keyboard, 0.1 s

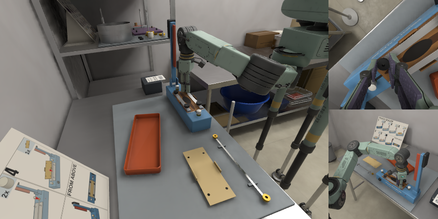R 90 372 759, 0 100 0, -40 0 -92, 23. Base. Camera 1281, -3 55 84, 100 6 0

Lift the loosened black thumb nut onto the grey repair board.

> q11 x23
